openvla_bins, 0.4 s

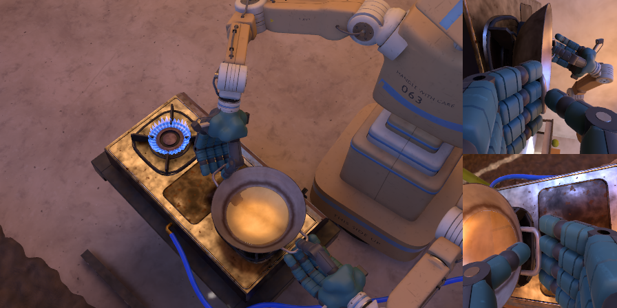R -31 35 1461, -13 88 46, -62 -43 65, 11, tips 0 -27 180, 43 10 183, 14 10 183, -14 10 183, -43 10 183. L 188 250 1338, -61 -58 54, -14 -60 -79, 2, tips 0 20 179, 43 -7 183, 14 -7 183, -14 -7 183, -43 -7 183. Camera 1982, -1 -50 -87

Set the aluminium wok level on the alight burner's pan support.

128 130 129 104 148 118 43 128 109 136 128 146 131 128 146 131 128 145 131 128 145 131 128 128 128 128 128 128 0 128 128 128 128 128 128 128 128 128 128 128 128 128 128 128
